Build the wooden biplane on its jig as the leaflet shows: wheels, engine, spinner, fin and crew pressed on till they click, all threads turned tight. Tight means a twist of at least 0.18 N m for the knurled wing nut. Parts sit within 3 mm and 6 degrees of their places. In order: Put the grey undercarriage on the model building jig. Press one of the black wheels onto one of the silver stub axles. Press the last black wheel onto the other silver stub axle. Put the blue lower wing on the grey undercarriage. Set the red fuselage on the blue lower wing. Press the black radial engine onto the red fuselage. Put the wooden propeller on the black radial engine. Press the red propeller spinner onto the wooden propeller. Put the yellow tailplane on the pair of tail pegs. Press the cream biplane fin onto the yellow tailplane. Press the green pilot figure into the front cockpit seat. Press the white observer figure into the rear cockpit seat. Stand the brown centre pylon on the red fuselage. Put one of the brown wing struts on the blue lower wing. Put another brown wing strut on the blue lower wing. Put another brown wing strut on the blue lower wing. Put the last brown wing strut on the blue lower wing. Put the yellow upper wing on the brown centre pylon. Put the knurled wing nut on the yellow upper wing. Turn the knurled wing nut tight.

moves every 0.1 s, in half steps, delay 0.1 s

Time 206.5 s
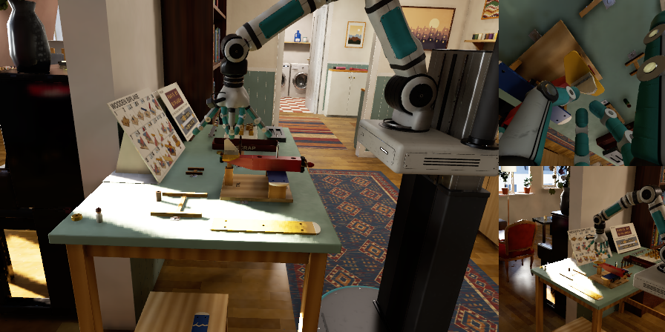C520 R489567510499599516502484599021t500482646i609464633m511515646r489514647l387463629e578455506

R497484536496504502500
R491480568494508502500
R488482596494512502500
R484488614494512500500
R482496620492512500500
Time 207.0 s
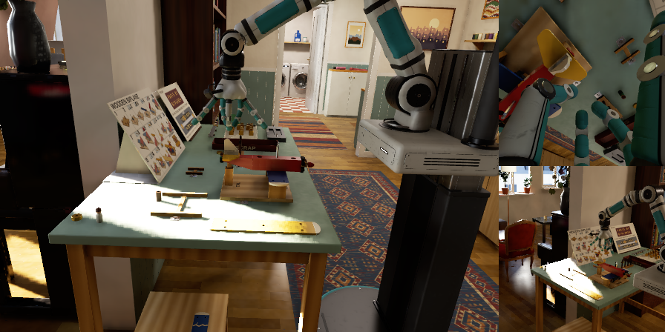C520 R486564526499599512509488599028t500478646i609464632m513518646r487517647l387463629e578455511

R482508622492514502500
R482518620492514502500
R484538612494512500500
R486558602494512500500
R488578588494510502500
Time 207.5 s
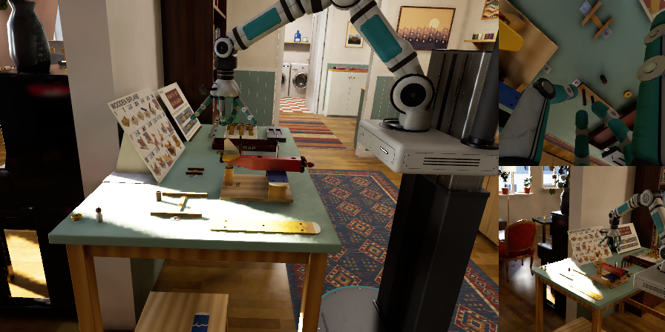C520 R481570558500600504521496598028t500478646i609464632m513518647r487517647l387463629e569463525

R489590578496508502500
R493590564498508500500
R495582550498506500500
R497562528
R500542510
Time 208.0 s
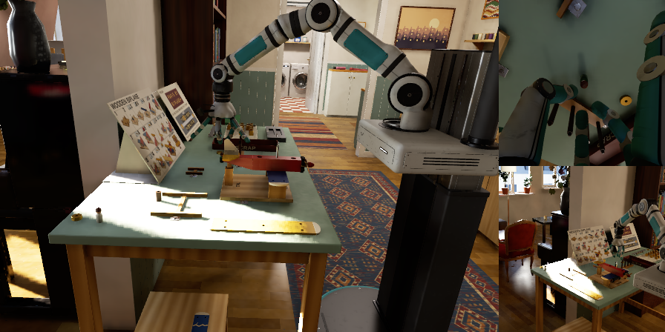C520 R478593576501600500527500596028t500478646i609464632m513518647r487517647l387463629e558478538

R502520500
hold
hold
hold
hold
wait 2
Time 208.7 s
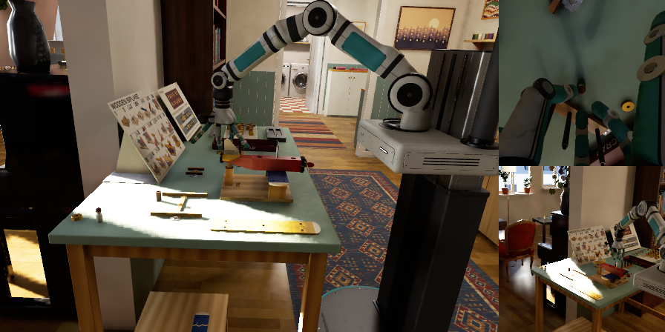C520 R477597576500600500527500596028t500478646i609464632m513518647r487517647l387463629e556481539

R502498498
hold
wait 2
R502508498
R502520498
R502536498
